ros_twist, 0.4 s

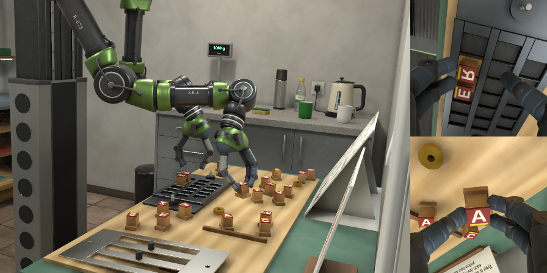R 612 -109 101, 34 -5 -94, 57 81 16, 19, tips 0 -19 145, 12 17 146, -12 17 147. L 390 66 85, -6 -2 -100, 99 13 -6, 47, tips 0 32 145, 12 -31 147, -12 -31 147. Base. Camera 937 -1173 442, -37 91 -19, 92 39 5

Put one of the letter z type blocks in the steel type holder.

right_twist: {linear: {x: -0.089, y: 0.112, z: 0.035}, angular: {x: 0.92, y: -0.50, z: -1.46}}
right_gripper: {position: 0.004}
right_thumb: {thumb_x: 0.000, thumb_y: 0.000, thumb_z: 0.000}
right_index: {index_x: 0.000, index_y: 0.000, index_z: 0.000}
right_middle: {middle_x: 0.000, middle_y: 0.000, middle_z: 0.000}
left_twist: {linear: {x: 0.203, y: 0.199, z: 0.017}, angular: {x: 0.02, y: -0.03, z: 1.81}}
left_gripper: {position: 0.049}
left_thumb: {thumb_x: 0.000, thumb_y: 0.000, thumb_z: 0.000}
left_index: {index_x: 0.000, index_y: 0.000, index_z: 0.000}
left_middle: {middle_x: 0.000, middle_y: 0.000, middle_z: 0.000}
cmd_vel: {linear: {x: 0.000, y: 0.000}, angular: {z: 0.000}}
